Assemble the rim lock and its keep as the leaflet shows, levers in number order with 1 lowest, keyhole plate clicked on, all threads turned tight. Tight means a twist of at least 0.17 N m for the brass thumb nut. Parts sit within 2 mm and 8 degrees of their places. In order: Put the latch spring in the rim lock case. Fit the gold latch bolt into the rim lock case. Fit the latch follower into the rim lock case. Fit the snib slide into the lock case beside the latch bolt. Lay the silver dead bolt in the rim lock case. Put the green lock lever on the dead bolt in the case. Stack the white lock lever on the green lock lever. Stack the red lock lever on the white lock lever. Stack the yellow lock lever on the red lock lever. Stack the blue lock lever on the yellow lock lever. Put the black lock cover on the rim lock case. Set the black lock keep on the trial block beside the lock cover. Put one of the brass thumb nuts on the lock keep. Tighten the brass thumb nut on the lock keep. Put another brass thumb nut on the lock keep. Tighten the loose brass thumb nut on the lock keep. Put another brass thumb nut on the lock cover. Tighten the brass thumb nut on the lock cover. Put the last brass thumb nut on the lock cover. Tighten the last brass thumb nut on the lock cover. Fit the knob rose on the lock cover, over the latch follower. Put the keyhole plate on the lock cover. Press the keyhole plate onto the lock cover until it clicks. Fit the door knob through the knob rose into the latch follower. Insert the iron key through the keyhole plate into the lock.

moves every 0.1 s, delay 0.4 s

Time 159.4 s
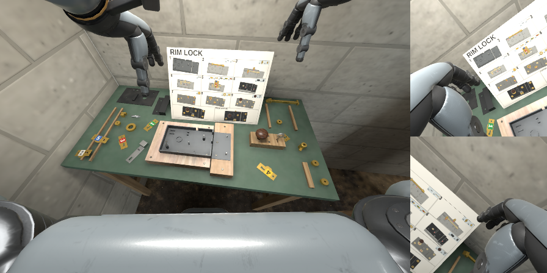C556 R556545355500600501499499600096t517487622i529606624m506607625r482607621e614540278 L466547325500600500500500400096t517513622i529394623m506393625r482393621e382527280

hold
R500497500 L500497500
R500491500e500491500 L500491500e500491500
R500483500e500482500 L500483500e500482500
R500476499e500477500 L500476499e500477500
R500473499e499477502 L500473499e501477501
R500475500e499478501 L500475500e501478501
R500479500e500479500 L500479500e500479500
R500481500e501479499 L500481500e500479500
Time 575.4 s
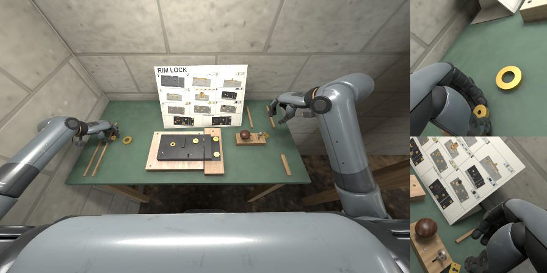C556 R569604340501600499455501589028t517525624i526569625m506570624r487541567e600604248 L380646346501600502449502414017t516471624i525438625m506437625r487460565e375582239

Lr500500497
L500497500t502488497
L500493500i499507498r500499498
L500491500
L500491500i499508498r500499499
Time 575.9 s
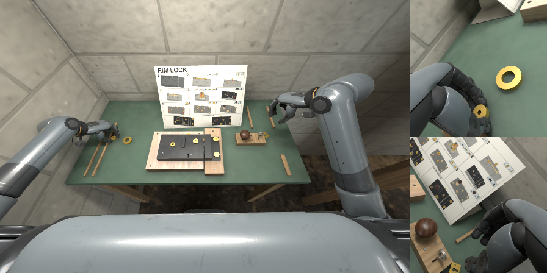C556 R569604340501600499455501589028t517525624i526569625m506570624r487541567e600604248 L380646346501600502449502414017t517471623i525438625m506438624r487460560e375582239

L506488498500503500500t502487497m500505498r500499499e496491498
L515483494500508500500
L526481489500513500500i499508497r500499499
L536483485499516500500
L542486484499518499500t501486496i499509497m500506498
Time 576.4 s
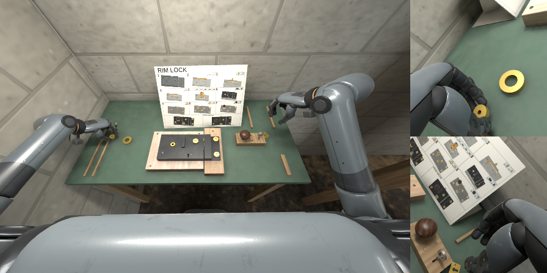C556 R569604340501600499455501589028t517525624i526569625m506570624r487540567e600604248 L381642346501600502449502414017t517471623i525438625m506438624r487458557e375580238

L545489483500518499500
L545489482500518499500
L545489482499518499500
L545490482499519500500
L545490482499519500500
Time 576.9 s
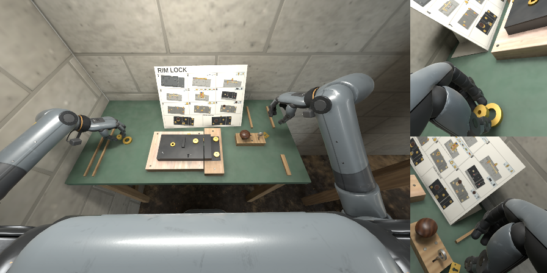C556 R569604340501600499455501589028t517525624i526569625m506570624r487540567e600604248 L398633339501600501427502431017t517471624i525438625m506438624r486457556e373576236

L545490483499518499500
L545489483500518499500
L545490482500518499500
L545491482499518499500
L542495484499517499500
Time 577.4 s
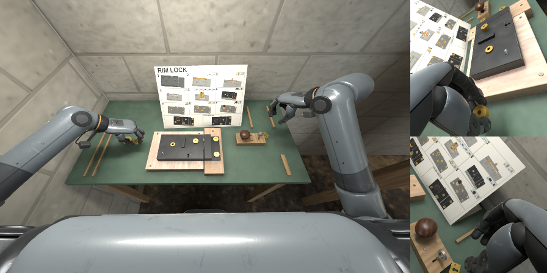C556 R569604340501600499455501589028t517525624i526569625m506570624r487541567e600604248 L423628329501600500408501460017t516471624i525438625m506438625r486457556e372575237

L538503485500516500500
L527507489500512500500
L512506495
L502504499500501499500
hold
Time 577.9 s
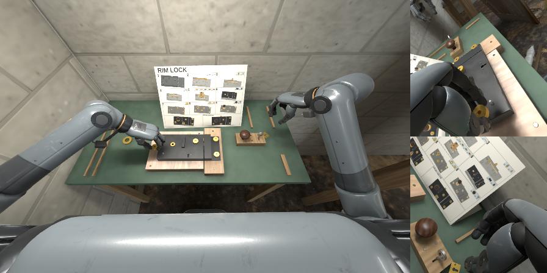C556 R569604340501600499455501589028t517525624i526569625m506570624r487540567e600604248 L447624319502600499400502493017t516471624i525438625m506438625r486457556e374577245

hold
hold
L500500500t503486496
L500502500500500499500
L499503500
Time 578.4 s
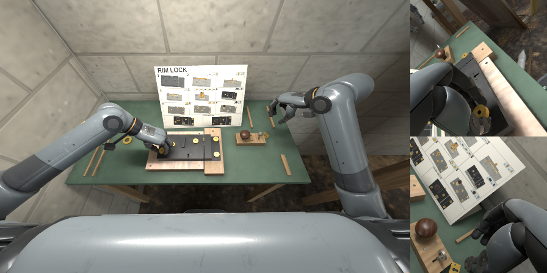C556 R569604340501600499455501589028t517525624i526569625m506570624r487540567e600604248 L452626317502600499400502501017t516471624i525438625m506438625r486457556e376580249

L499504500
L500505500
L500505500
L500504500
L500504500
L500504500
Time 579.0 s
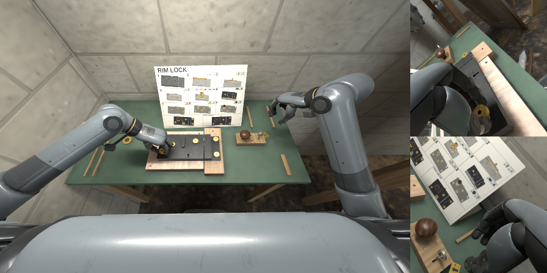C556 R569604340501600499455501589028t517525624i526569625m506570624r487540567e600604248 L452627317503600499400503501017t517471624i525438625m506438625r486457556e376581248

hold
L501502500
hold
hold
L500500500
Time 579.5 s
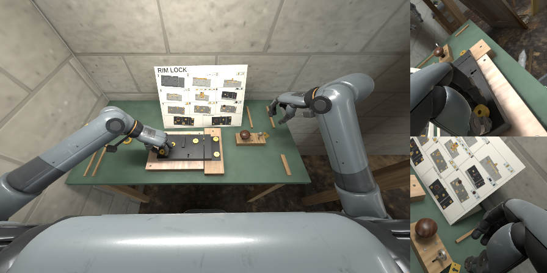C556 R569604340501600499455501589028t517525624i526569625m506570624r487541567e600604248 L452630317503600499400503501017t518471624i525438625m506438624r486457556e376581248

Lt501486496m500504498
hold
hold
L500500500
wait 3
Lt500487497i499508498
Lt500494498i500504499m500502499
Lt501500500i500500499m500499500
Lt500501500i500499500
Lt500501500i500498500m500498500
Lt500502500i500498500m500498500
Lt500503500i500497500m500497500
Lt500503500m500497500
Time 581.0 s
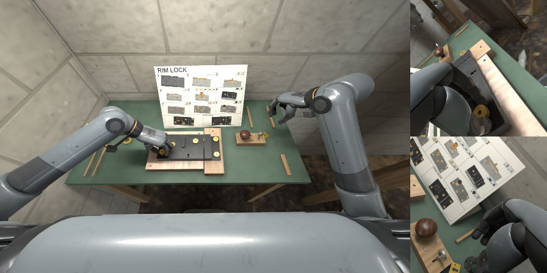C556 R569604340501600499455501589028t517525624i526569625m506570624r487541567e600604248 L452630317503600499400503501018t517472624i525438625m506438624r486457556e376581248

Lt500501500i500496500r500501504
Lt500499500m500498500r500501505
Li500499500r500501505
L500501500r500501505
L499502500500500499500r500501505
L503502495r500501504
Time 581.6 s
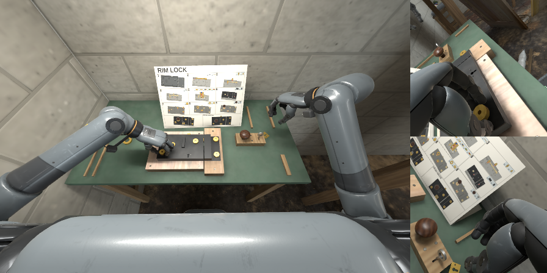C556 R569604340501600499455501589028t517525624i526569625m506570624r487541567e600604248 L452630317503600499400503501027t517476624i525433625m506433624r486458557e376581248

L510501487500500499500t499500500
L511500497
L506499519t500498500
L494500526t499495499
L480500517t496491498
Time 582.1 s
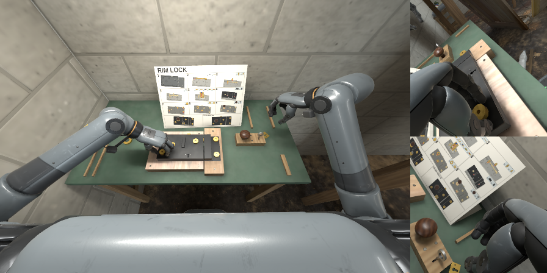C556 R569604340501600499455501589028t517525624i526569625m506570624r487541567e600604248 L452630316504600499400504501027t517475624i525432625m506432624r487460566e376582247

L480500495t498494499
L490499473t500499500
L505500470t501501500
L518501483i499507498
R498500500 L519500506t500501500i500502499m500505499
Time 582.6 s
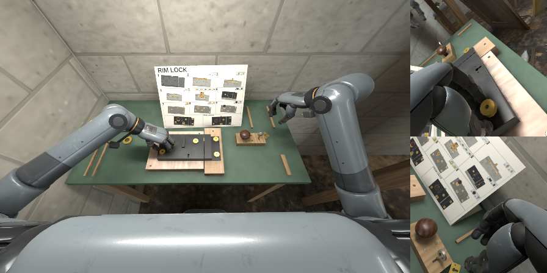C556 R569604340501600499455501589028t517525624i526569625m506570624r487541567e600604247 L451630321504600499400504501027t517475623i525432625m506432624r487460566e377582250

L510500528m500501500
R501501502 L495500529i500499500
L481500516t494493499
L480500493
L489499473t500499500
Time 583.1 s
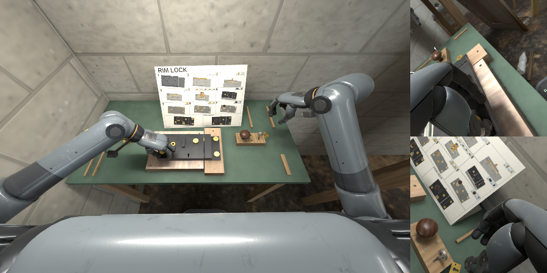C556 R568604341501600500455501589028t517525624i526569625m506570624r487540567e600604249 L454630315504600499400504501026t518475623i525433624m506432624r487460566e376582247

L504500471
R499499498 L519501483i499507499
L520501506i500502500m500505499
L510501527
L494500528i500499500
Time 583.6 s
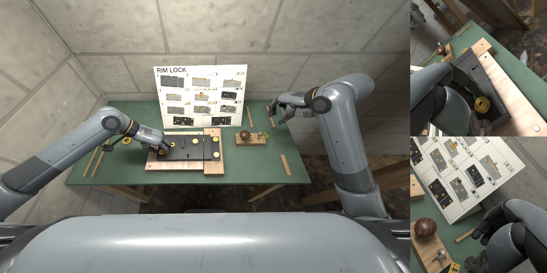C556 R568604340501600499455501589028t517525624i526569625m506570624r487540567e599604247 L448630317505600500400505500030t516474623i526426625m506429625r487460566e374580245

L481499516t495493499
L480500493m500499500
L490499472
L504500471i499506499
L519501484t501500500i499507499
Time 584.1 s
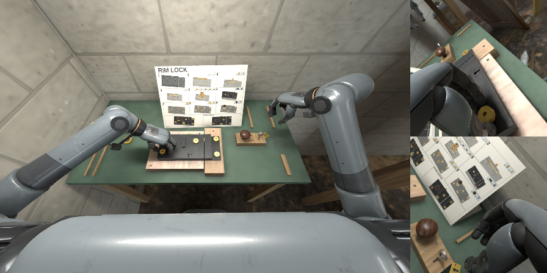C556 R569604340501600500455501589028t517525624i526569625m506570624r487540567e600604248 L454630320504600499400504501032t520481624i525433624m506432625r487460566e378583251

L520501506i500502500m500505499
L510500527
L494500528i500499500m500501500
L481500517t494494499
L480500493t497495499
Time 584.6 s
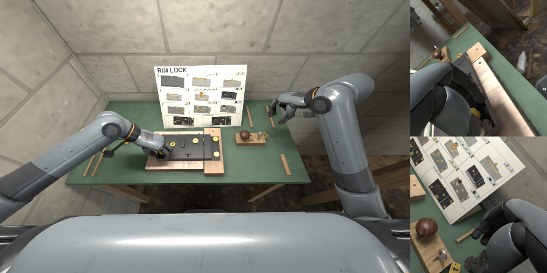C556 R569604340501600499455501589028t517525624i526569625m506570624r487540567e600604248 L452630313504600500400504501027t516474623i525432624m506430625r487460566e375580245

L490499472t499499500
L505500470i499506499
L519501483i499507499m500503499
L519501506i500502500m500505498
L510500528m500501499
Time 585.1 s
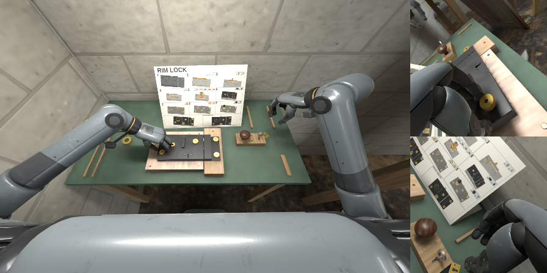C556 R568604340501600499455501589028t517525624i526569625m506570624r487541567e599604247 L449630320505600499400505501029t516475623i526426625m506432625r487460566e375581247

L494500529i500499500
L481499516t495493499m500499501
L480500493
L490499472
L504500470t501500500i499506500
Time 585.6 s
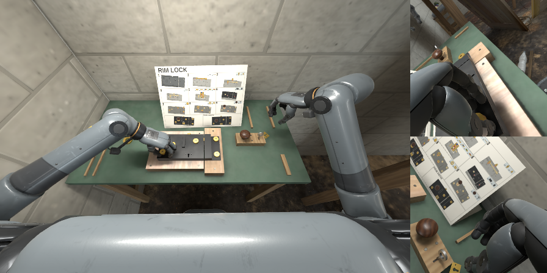C556 R569604340501600500455501589028t517525624i526569625m506570624r487540567e600604248 L455630318504600499400504501032t521481625i525433624m506433624r487460566e377582250

L519501484i499508499m500504499
L520501507i500502500m500506498
L510500527m500502499
L494500528t498499500i500499500
L481500517t494494499m500499500
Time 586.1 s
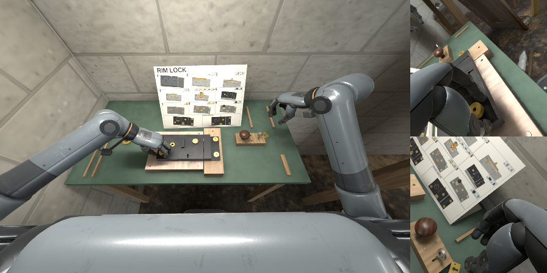C556 R568604340501600499455501589028t517525624i526569625m506570624r487541567e599604248 L450630314504600500400504501029t516474624i526430625m506428626r487460566e374579244

L480500493t497495499
L490499472t499499499
L504500470
L519500483t501501500i499507499
L519501506i500502500m500505499
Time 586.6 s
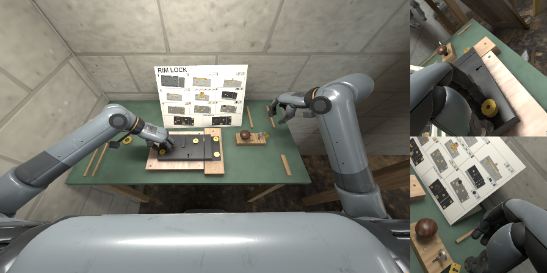C556 R568604340501600499455501589028t517525624i526569625m506570624r487540567e600604247 L451630321504600499400504501027t517476624i525432625m506433624r487460566e377582250

L510501527
L495500528t499499500i500499500
L481499516t495493499
L480500493m500499500
L490499472t500499500
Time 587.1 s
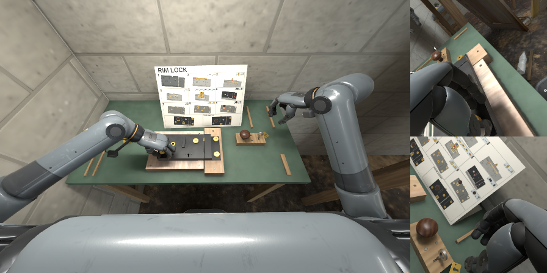C556 R569604340501600500455501589028t517525624i526569625m506570624r487540567e600604248 L454630315504600499400504501027t518475623i525433625m506432624r487460566e376581248

L496500470i499506499
L497500483i499508499
Li500502500m500509498
R498500502 L498501500m500510498
Li500499500m500511497
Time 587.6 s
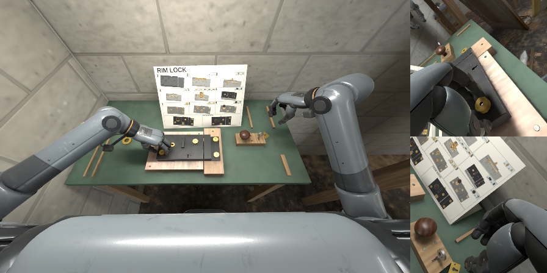C556 R568604340501600499455501589028t517525624i526569625m506570624r487540567e599604247 L448630317505600500400505501031t516474623i526426625m506429625r487460566e374579245

R500500500 L507500500m500512497
L519500501m500513497
L519500511m500510497
R500500500 L510500526m500501500
L495500527m500495501
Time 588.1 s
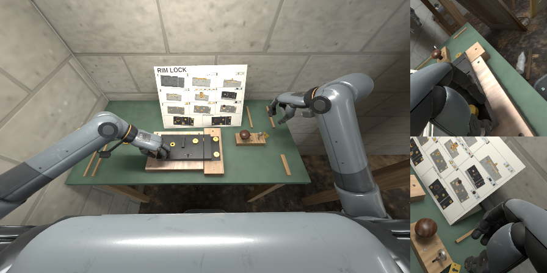C556 R568604340501600499455501589028t517525624i526569625m506570624r487541567e599604248 L448630313505600499400505501029t517475623i525433625m506426626r487460566e373577242

L481499516t495493499m500494502
L481500494
L490500473t500499500
L504500470m500499500
L518500482i499507499
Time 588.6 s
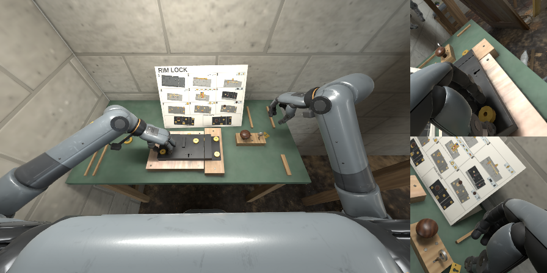C556 R569604340501600499455501589028t517525624i526569625m506570624r487541567e600604248 L454630321504600499400504501028t518478624i525432625m506436623r487460566e377582252

L519501505i500502500m500505499
L511501527m500501500
L495500528i500499500
L481499516t495493499
L480500493t498495499
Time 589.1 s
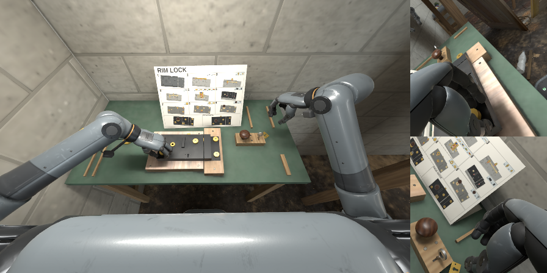C556 R569604340501600499455501589028t517525624i526569625m506570624r487541567e600604248 L452630313504600500400504501027t517474624i525432625m506431625r487460566e375579245

L490499472t500499500
L504500470i499506499
L519501484i499508499
L520501506i500502500m500506498
L510500527m500502499
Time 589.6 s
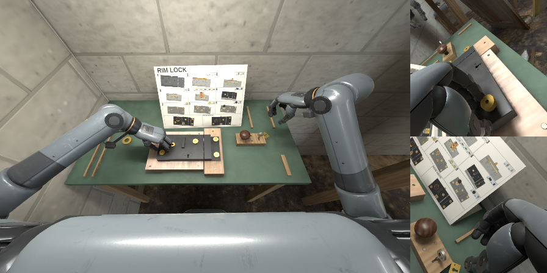C556 R568604340501600499455501589028t517525624i526569625m506570624r487541567e599604247 L449630320505600499400505501029t517474624i526426625m506432625r487460566e375580248

L494500528i500499500
L481500516t494493499m500499501
L480500493
L490499472t500499499
L505500470t501500500
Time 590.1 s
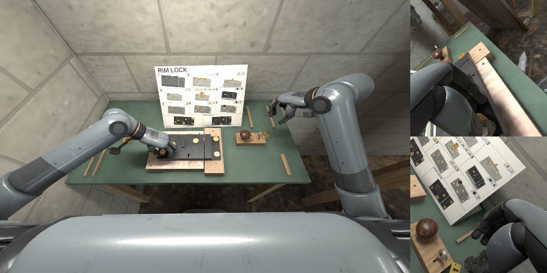C556 R569604340501600500455501589028t517525624i526569625m506570624r487540567e600604248 L455630318504600499400504501032t522481625i525433625m506433624r487460566e377581250

L518501484i499507499m500503499
L519501506i500502500m500505498
L511500527
L495500528i500499500
L481500516t495493499
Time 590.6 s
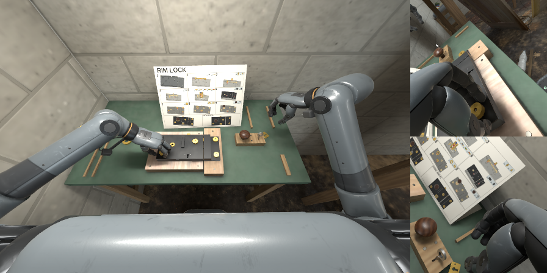C556 R568604340501600499455501589028t517525624i526569625m506570624r487540567e599604248 L450630314504600500400504501029t517474623i526431625m506428626r487460566e374578244

L480500493t498495499
L490499472t499499499m500499500
L504500470i499506499
L518501483t500501500i499508499
L520500506i500502500m500506499
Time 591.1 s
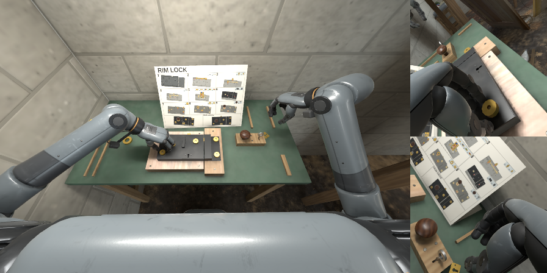C556 R568604340501600499455501589028t517525624i526569625m506570624r487541567e600604247 L451630321504600499400504501027t517475624i525432625m506432624r487460566e376581250

L511500527m500502500
L495500528i500499500
L481499516t495492499
L480500493
L489499472t500499500
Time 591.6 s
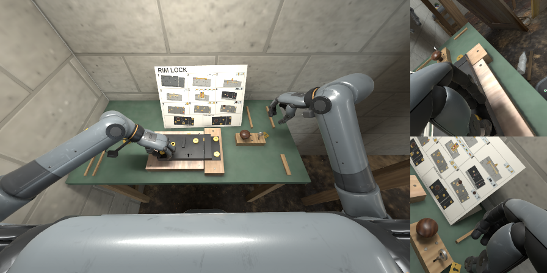C556 R569604340501600500455501589028t517525624i526569625m506570624r487540567e600604248 L454630315504600499400504501027t518476624i525433625m506432624r487460566e375580248

L504500470
L519501482i499508499
L519501505i500502500
L510500527
L495500528i500499500
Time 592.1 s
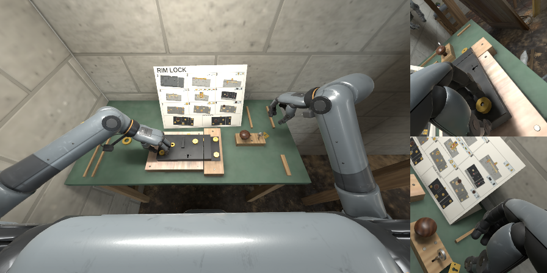C556 R568604340501600499455501589028t517525624i526569625m506570624r487541567e599604247 L448630317505600500400505500030t516474623i526426625m506430625r487460566e374578245

L481500517t494494499
L480500494
L489499472
L500500474
L508501495i499508499
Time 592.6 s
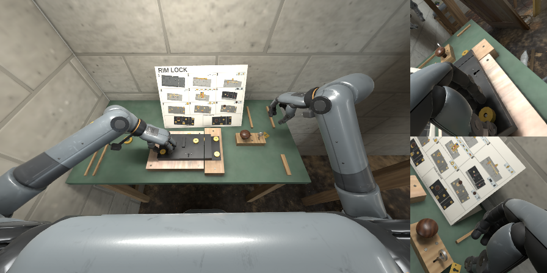C556 R569604340501600499455501589028t517525624i526569625m506570624r487541567e600604248 L454630320504600499400504501030t518478624i525432625m506432625r487460566e377581252

R498499500 L508501507
L504500506i500501500m500504499
L502500502i500499500m500501500
R501500499
Lm500499500
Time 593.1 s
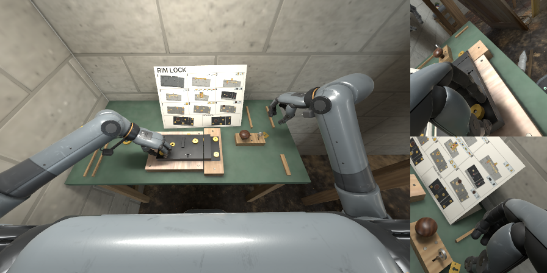C556 R568604340501600499455501589028t517525624i526569625m506570624r487540567e600604248 L450630316504600500400504501028t516474624i525432625m506429625r487460566e374578247

hold
R500500500 Lt500497500i500503500m500504500
Lt500495500i500505500m500505500
Lm500505500
Lt500501500i500505500m500505500
